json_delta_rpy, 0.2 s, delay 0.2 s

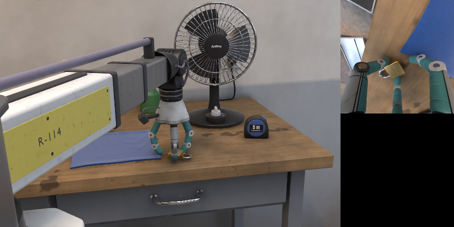R 630 -326 15, 1 0 -100, 100 -6 1, 51, tips 0 -28 147, 33 19 146, -29 17 147. Camera -354 -179 424, 95 -14 -29, -15 -99 -3

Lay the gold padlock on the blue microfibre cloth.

{"arm": {"grip": 0.10, "thumb": {"thumb_x": 0.0, "thumb_y": 13.8, "thumb_z": -6.2}, "index": {"index_x": -16.8, "index_y": -9.5, "index_z": -7.1}, "middle": {"middle_x": 16.5, "middle_y": -9.7, "middle_z": -7.8}}}
